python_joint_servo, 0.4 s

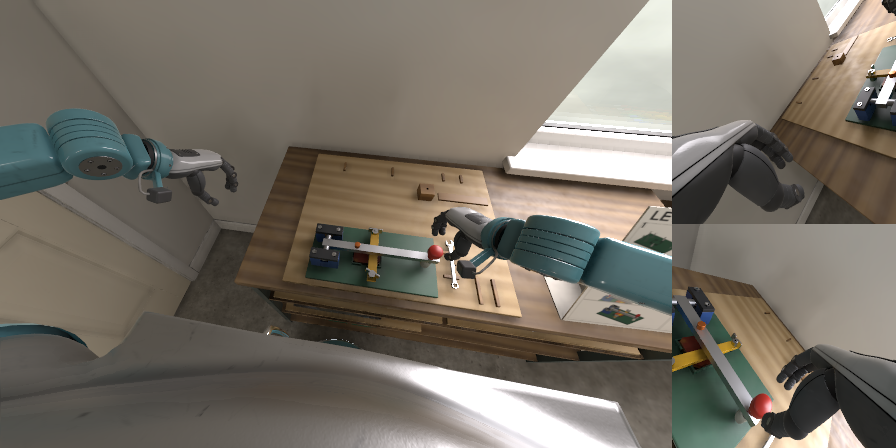R joints 60 62 -77 139 30 -72 65, 396 -187 147, 2 0 -100, 96 27 2, 44, tips 16 17 124, 24 77 125, 6 77 125. L joints 100 88 -105 131 63 -48 33, 411 320 200, 0 0 -100, -94 34 0, 33, tips 15 -23 124, 23 -70 126, 7 -71 126. Torso joints 328. Base. Camera 129 12 589, 53 9 -85, 17 -99 0
right.servo_j([1.044, 1.075, -1.339, 2.420, 0.527, -1.249, 1.133])
right.gripper.move(0.044)
right.move_thumb(0.016, 0.017, 0.124)
right.move_index(0.024, 0.077, 0.125)
right.move_middle(0.006, 0.077, 0.125)
left.servo_j([1.742, 1.528, -1.839, 2.288, 1.094, -0.839, 0.578])
left.gripper.move(0.033)
left.move_thumb(0.015, -0.023, 0.124)
left.move_index(0.023, -0.070, 0.126)
left.move_middle(0.007, -0.071, 0.126)
torso.move(0.328)
base.move(0.000, 0.000, 0.000)

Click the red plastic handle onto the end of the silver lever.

right.servo_j([1.060, 1.077, -1.325, 2.432, 0.556, -1.267, 1.128])
right.move_thumb(0.015, 0.018, 0.124)
left.move_thumb(0.015, -0.022, 0.124)
